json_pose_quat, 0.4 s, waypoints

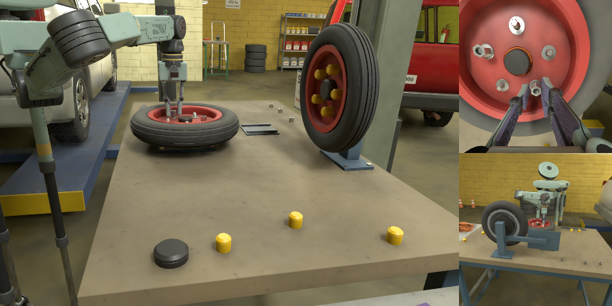R 574 150 100, 0 1 -100, -94 -35 0, 22. Base. Camera 885 -872 357, -12 93 -35, 99 14 3
{"arm": {"position": [0.574, 0.150, 0.100], "rotation": [0.002, -0.820, 0.572, 0.002], "gripper": 0.022}, "base": [0.000, 0.000, 0.000]}

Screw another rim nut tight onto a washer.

{"arm": {"position": [0.573, 0.150, 0.100], "rotation": [0.002, -0.872, 0.490, 0.002], "gripper": 0.025}}
